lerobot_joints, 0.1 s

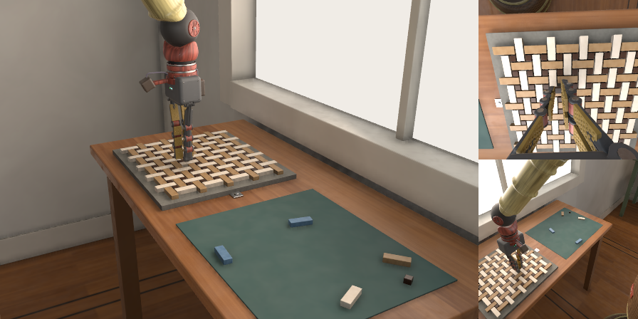R joints -6 39 29 72 -1 40 26, 693 75 56, -1 -1 -100, 32 95 -1, 12. Torso joints 249. Camera -22 -734 469, 69 62 -38, 67 -74 0
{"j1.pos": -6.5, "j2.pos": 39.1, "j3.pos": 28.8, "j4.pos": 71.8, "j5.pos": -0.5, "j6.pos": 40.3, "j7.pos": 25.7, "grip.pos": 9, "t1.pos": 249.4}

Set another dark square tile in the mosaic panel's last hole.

{"j1.pos": -6.9, "j2.pos": 39.9, "j3.pos": 29.0, "j4.pos": 71.4, "j5.pos": -0.2, "j6.pos": 39.5, "j7.pos": 26.4, "grip.pos": 7, "t1.pos": 249.4}
